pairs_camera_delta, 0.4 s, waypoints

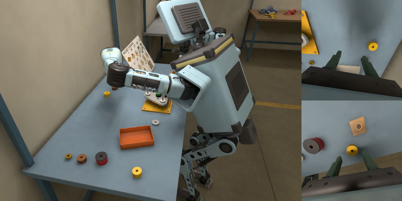R 251 -254 1628, 2 83 55, 30 -53 79, 62. L -216 -126 1349, 7 76 64, -92 -20 33, 63. Base. Camera 774, -1 -83 -56

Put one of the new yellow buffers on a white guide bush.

R: position x=+0 y=+0 z=+0 | L: position x=-93 y=+51 z=+72 rotation rx=-6.4 ry=-1.7 rz=+2.7 | base forward=+0 left=+0 turn_left=+0.0
